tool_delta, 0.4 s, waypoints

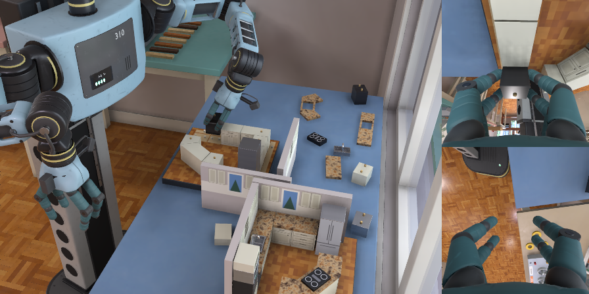R -288 667 704, 0 100 0, 92 0 -40, 56, tips 19 -36 131, 19 36 131, -19 36 131, -19 -36 131. L -22 799 1240, -41 90 12, -28 0 -96, 34, tips 19 24 130, 19 -26 131, -19 -25 131, -19 25 130. Base. Camera 894, 0 59 81, 100 0 0

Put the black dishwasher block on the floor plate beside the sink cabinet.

R500500500500500500501t500500500i500499499m500500500r500499500 L505498510500500500485t500480493i500531487m500530487r500471487 B500500500
